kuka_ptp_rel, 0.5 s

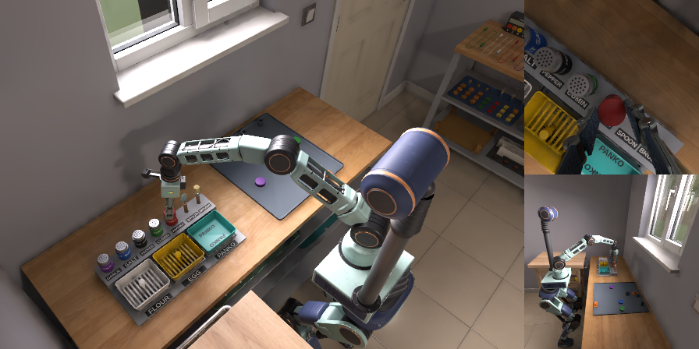R joints -20 52 15 57 -9 64 -19, 630 327 126, 9 12 -99, 78 -62 0, 43. Torso joints 308. Base. Camera -187 792 1364, 42 -50 -76, -74 -67 4

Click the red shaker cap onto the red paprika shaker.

PTP_REL {A1 0.02, A2 -0.71, A3 0.08, A4 -0.47, A5 0.12, A6 1.11, A7 -0.04}
GRIP(33.9)
